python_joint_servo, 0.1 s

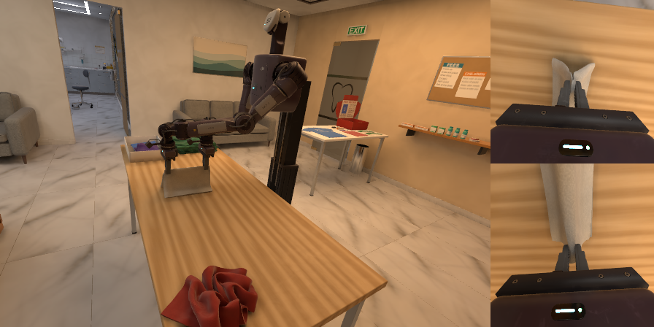R joints 10 -8 -27 80 -49 -93 69, 410 38 924, 0 1 -100, 14 -99 -1, 10. L joints 37 -8 -14 45 -14 -82 38, 604 64 924, 0 0 -100, 14 -99 0, 8. Torso joints 925. Base. Camera 696 1185 1423, -38 -85 -36, -92 37 11
right.servo_j([0.172, -0.144, -0.477, 1.396, -0.863, -1.629, 1.212])
right.gripper.move(0.010)
left.servo_j([0.650, -0.144, -0.249, 0.780, -0.242, -1.431, 0.663])
left.gripper.move(0.008)
torso.move(0.925)
base.move(0.000, 0.000, 0.000)

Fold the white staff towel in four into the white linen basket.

right.servo_j([0.187, -0.125, -0.502, 1.367, -0.853, -1.592, 1.223])
right.gripper.move(0.006)
left.servo_j([0.662, -0.147, -0.255, 0.735, -0.222, -1.397, 0.649])
left.gripper.move(0.005)
torso.move(0.944)
